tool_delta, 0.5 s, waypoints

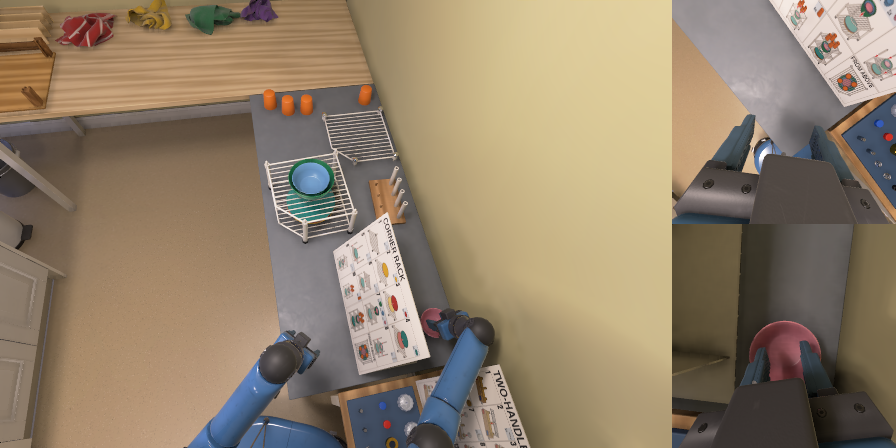R 407 1137 220, -15 94 30, 90 0 45, 40. L -18 990 122, 20 94 27, 81 0 -59, 72. Base. Camera 1997, 6 90 44, 100 -7 0

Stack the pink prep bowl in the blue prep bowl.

R490499518500500500530 L500500500500500500500 B500500500
